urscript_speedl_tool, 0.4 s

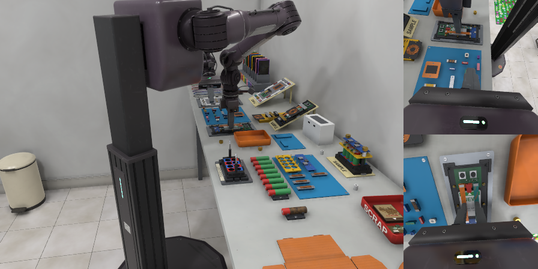R 109 511 1316, 0 100 0, 11 0 -99, 19. L 32 458 1505, 7 73 -68, -99 0 -10, 0. Base. Camera 1391, -1 39 92, 100 3 0

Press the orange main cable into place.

speedl(in_tool([0.001, -0.002, -0.032, 0.00, 0.00, 0.00]), a=5) # right
rq_move(211) # right
speedl(in_tool([-0.002, -0.002, 0.000, 0.00, 0.00, 0.00]), a=5) # left
rq_move(255) # left
set_base([0.000, 0.000, 0.000])
